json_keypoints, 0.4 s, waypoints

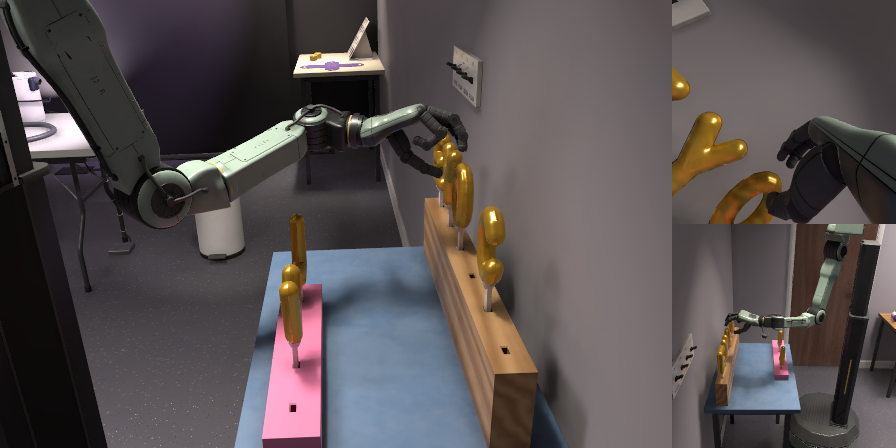R 574 430 326, 78 -5 -63, 62 19 76, 48, tips 20 23 148, 31 90 150, 8 90 150, -13 48 80. Base. Camera 701 -693 670, -27 88 -39, 96 28 -4
{"arm": {"points": [480.8, 435.5, 401.6, 552.7, 423.2, 300.4, 595.4, 435.9, 352.3], "thumb": [19.6, 22.5, 148.4], "index": [31.2, 90.1, 150.0], "middle": [8.4, 89.8, 150.1], "ring": [-13.5, 48.2, 79.6]}, "base": [0.0, 0.0, 0.000]}

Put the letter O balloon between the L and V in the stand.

{"arm": {"points": [492.1, 433.5, 390.0, 565.7, 422.1, 290.8, 605.1, 433.9, 338.7], "thumb": [19.6, 26.5, 148.4], "index": [31.2, 86.1, 150.0], "middle": [8.4, 84.8, 150.1], "ring": [-13.5, 48.2, 79.7]}, "base": [0.1, 0.0, 0.000]}
